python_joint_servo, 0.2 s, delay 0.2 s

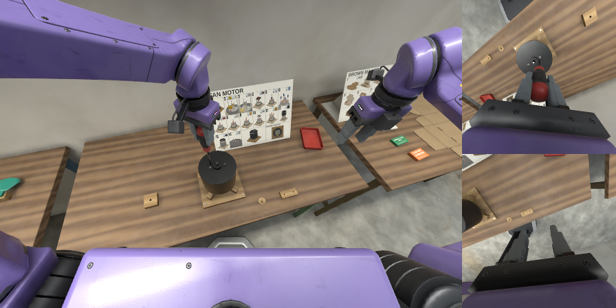R joints 111 79 91 118 52 138 -15, 406 -341 361, -1 0 -100, 7 -100 0, 46. L joints 165 8 34 112 144 71 172, 408 76 358, -1 -1 -100, 47 88 -1, 29. Torso joints 837. Base. Head 0 57. Camera 119 -2 719, 54 0 -84, 0 -100 0
right.servo_j([1.938, 1.377, 1.594, 2.052, 0.908, 2.406, -0.269])
right.gripper.move(0.046)
left.servo_j([2.873, 0.141, 0.590, 1.948, 2.511, 1.246, 3.006])
left.gripper.move(0.029)
torso.move(0.837)
base.move(0.000, 0.000, 0.000)
head.move(0.002, 1.001)

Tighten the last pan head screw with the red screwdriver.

right.servo_j([1.938, 1.379, 1.594, 2.053, 0.908, 2.405, -0.269])
left.servo_j([2.877, 0.136, 0.588, 1.947, 2.518, 1.248, 3.010])
left.gripper.move(0.000)
head.move(0.002, 0.999)
